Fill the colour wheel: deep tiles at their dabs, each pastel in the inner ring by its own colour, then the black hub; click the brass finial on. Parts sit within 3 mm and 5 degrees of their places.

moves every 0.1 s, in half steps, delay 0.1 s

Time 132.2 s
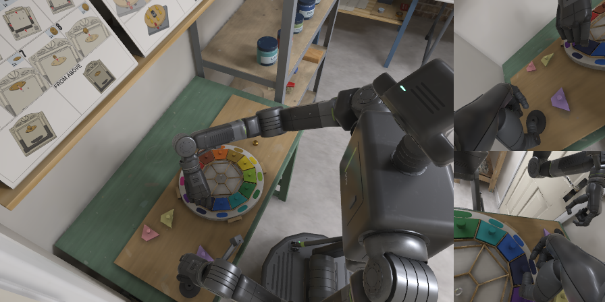C555 R465747372500600500533500405014t517526606i517567608m507544574r490541565l478539558e525704421 L464737308500600500587500451014t517473606i517432608m506456574r490460566l479461559e541735271

R543498564500560500500
R556500585500578500500
R564498594500586500500
R564498594499586501500
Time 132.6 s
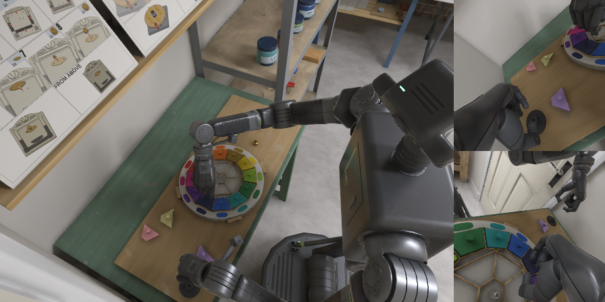C555 R470746381500600501504501400014t517526606i517567608m507543574r490540566l478539559e540710435 L464737308500600500587500451014t517473606i517432608m506456574r490460566l479461559e541735271

R563498592499588501500
R561498594499588499500
R560498592499588499500
R561500594500588500500
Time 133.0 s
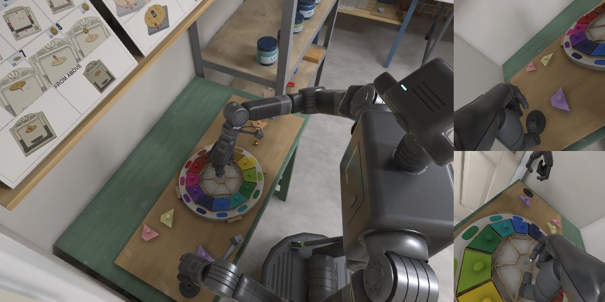C555 R484746402500600500440500420014t517526606i517567608m507543574r490540566l478539559e567711452 L464737308500600500587500451014t517473606i517432608m506456574r490460566l479461559e541735271

R563500592500588500500e619472532
R563498592501588499500e610474521
R563498592500590497500e599482506
R560498592500588500500e591492492
